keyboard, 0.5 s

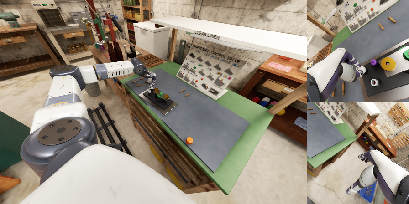R 420 207 -96, 0 100 0, 60 0 80, 96, tips 15 -12 123, 21 106 124, 4 106 125, -13 107 122, -28 104 102. L -12 479 621, 1 100 1, -66 1 -75, 1, tips 15 -34 124, 16 -57 126, 6 -44 67, -10 -40 59, -21 -40 53. Base. Head 37 47. Camera 1402, 0 73 68, 100 0 0

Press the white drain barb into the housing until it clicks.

L> r13 x1 middle 0 -1 -3 ring 0 -1 -1 little 0 -1 -2
